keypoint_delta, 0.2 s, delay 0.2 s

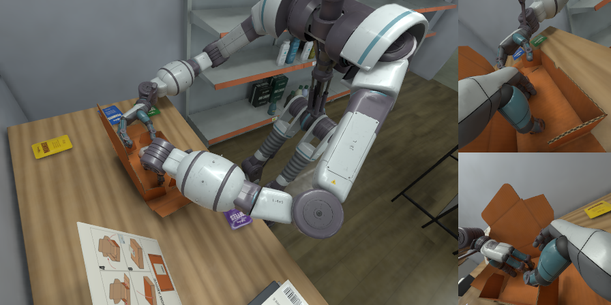R -246 699 673, 51 33 -80, -82 -11 -57, 69, tips 23 13 153, 30 103 154, 7 103 154. L -177 759 564, 0 100 0, 60 0 -80, 67, tips 21 -14 153, 30 -102 154, 6 -102 154. Base. Camera 1562, 10 73 68, 99 -14 0

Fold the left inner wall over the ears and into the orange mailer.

R497510495468495477528498518t500524498i500483499m499491499 L499513500509498492501503502t501502500i500496500m499497501 B500500500
